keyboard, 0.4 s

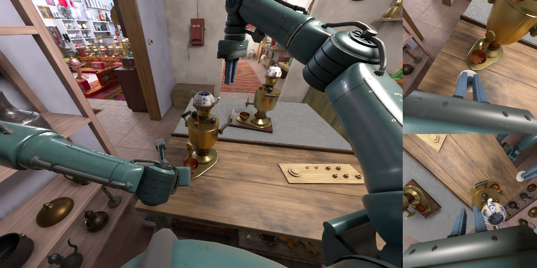R 103 147 508, 0 100 -1, -66 -1 -75, 17. L -86 389 282, 0 75 66, 100 0 1, 13. Base. Head -14 38. Camera 552, 0 62 79, 100 0 0

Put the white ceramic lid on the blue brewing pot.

L> x13 B -48 -57 -10.1
